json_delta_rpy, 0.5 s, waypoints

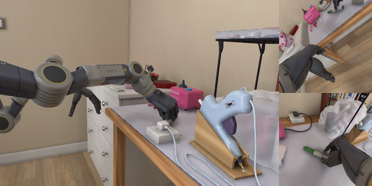R 805 -103 27, 34 25 -90, 62 -78 2, 10, tips 15 30 125, 15 66 126, 6 44 74, -10 40 66, -21 39 60. L 519 111 15, 0 0 -100, -100 0 0, 96, tips 15 12 123, 21 -106 124, 4 -106 125, -13 -107 122, -28 -104 102. Camera 346 -777 298, 43 88 -21, 90 -43 3

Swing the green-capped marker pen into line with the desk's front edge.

{"right": {"position": {"x": 0.4, "y": 0.7, "z": -11.4}, "rotation": {"roll": 0.0, "pitch": 0.1, "yaw": 0.5}, "grip": 0.00, "thumb": {"thumb_x": 0.2, "thumb_y": 8.3, "thumb_z": -1.7}, "index": {"index_x": 1.0, "index_y": -10.9, "index_z": -1.5}, "middle": {"middle_x": 0.0, "middle_y": 0.0, "middle_z": -1.0}, "ring": {"ring_x": 0.0, "ring_y": 0.0, "ring_z": -1.0}, "little": {"little_x": 0.0, "little_y": 0.0, "little_z": -1.0}}, "left": {"position": {"x": 0.1, "y": 0.0, "z": -0.2}}}
